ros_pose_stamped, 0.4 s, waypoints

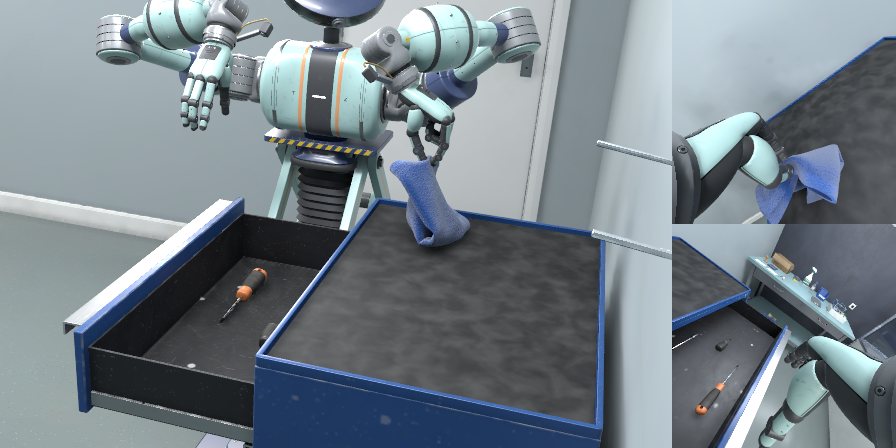R 516 -89 342, 0 0 -100, 100 0 0, 96, tips 15 -12 123, 21 106 124, 4 106 125, -13 107 122. L 505 333 314, 0 2 -100, 0 -100 -2, 0, tips 16 -39 122, 16 -57 124, 7 -45 63, -10 -43 56. Camera 1979 574 779, -89 -25 -38, -29 96 6
right_pose: {position: {x: 0.5164, y: -0.0891, z: 0.3416}, orientation: {x: 0.708, y: 0.707, z: -0.001, w: 0.001}}
right_gripper: {position: 0.0960}
right_thumb: {thumb_x: 0.0149, thumb_y: -0.0120, thumb_z: 0.1231}
right_index: {index_x: 0.0211, index_y: 0.1056, index_z: 0.1242}
right_middle: {middle_x: 0.0039, middle_y: 0.1063, middle_z: 0.1253}
right_ring: {ring_x: -0.0126, ring_y: 0.1067, ring_z: 0.1216}
left_pose: {position: {x: 0.5048, y: 0.3325, z: 0.3144}, orientation: {x: -1.000, y: 0.002, z: -0.001, w: 0.009}}
left_gripper: {position: 0.0000}
left_thumb: {thumb_x: 0.0160, thumb_y: -0.0389, thumb_z: 0.1225}
left_index: {index_x: 0.0162, index_y: -0.0567, index_z: 0.1239}
left_middle: {middle_x: 0.0067, middle_y: -0.0448, middle_z: 0.0626}
left_ring: {ring_x: -0.0099, ring_y: -0.0435, ring_z: 0.0555}

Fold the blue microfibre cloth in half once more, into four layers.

right_pose: {position: {x: 0.5167, y: -0.0889, z: 0.3414}, orientation: {x: 0.707, y: 0.707, z: 0.000, w: 0.001}}
left_pose: {position: {x: 0.5051, y: 0.3320, z: 0.3874}, orientation: {x: -1.000, y: 0.002, z: -0.001, w: 0.010}}
left_thumb: {thumb_x: 0.0168, thumb_y: -0.0476, thumb_z: 0.1195}
left_index: {index_x: 0.0180, index_y: -0.0479, index_z: 0.1209}
left_middle: {middle_x: 0.0067, middle_y: -0.0449, middle_z: 0.0625}
